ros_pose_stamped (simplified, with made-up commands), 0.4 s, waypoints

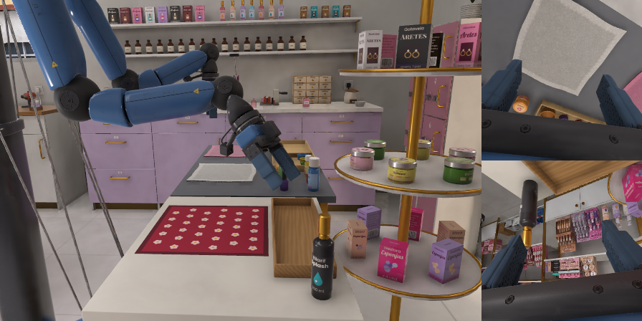R 575 -388 189, 45 -47 -76, 63 77 -11, 94. L 510 301 246, 0 0 -100, 0 100 0, 94. Base. Camera 349 -1055 407, 19 95 -25, 98 -20 -2
right_pose: {position: {x: 0.5751, y: -0.3876, z: 0.1889}, orientation: {x: 0.295, y: 0.890, z: -0.162, w: 0.307}}
right_gripper: {position: 0.0940}
left_pose: {position: {x: 0.5099, y: 0.3006, z: 0.2461}, orientation: {x: 0.000, y: -1.000, z: 0.000, w: 0.000}}
left_gripper: {position: 0.0940}
base: {forward: 0.0000, left: 0.0000, turn_left: 0.000}

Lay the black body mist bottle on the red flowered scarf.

right_pose: {position: {x: 0.5607, y: -0.4645, z: 0.1583}, orientation: {x: 0.410, y: 0.773, z: -0.227, w: 0.427}}
left_pose: {position: {x: 0.5101, y: 0.3007, z: 0.2460}, orientation: {x: 0.000, y: -1.000, z: 0.000, w: 0.000}}
base: {forward: 0.0001, left: 0.0001, turn_left: 0.000}
